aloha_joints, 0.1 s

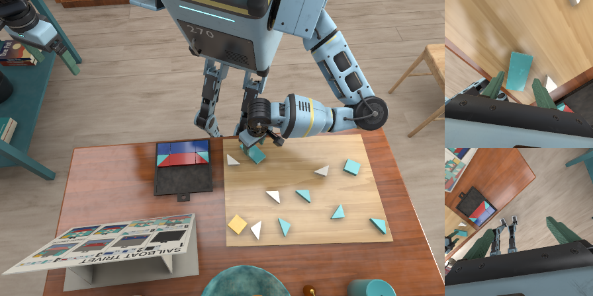R joints 137 54 -88 101 109 -107 51, 461 -294 408, 0 0 -100, 0 -100 0, 110. L joints 57 56 -62 135 54 -95 132, 309 233 60, 1 1 -100, 88 -47 1, 59. Torso joints 439. Camera 748 328 918, -40 -20 -89, -41 91 -2
[0.989, 0.980, -1.087, 2.364, 0.946, -1.657, 2.304, 0.54, 2.386, 0.934, -1.541, 1.770, 1.897, -1.871, 0.889, 1.00, 0.439]

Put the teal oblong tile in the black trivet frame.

[0.968, 0.986, -1.092, 2.352, 0.924, -1.634, 2.307, 0.54, 2.387, 0.934, -1.542, 1.770, 1.897, -1.871, 0.889, 1.00, 0.439]
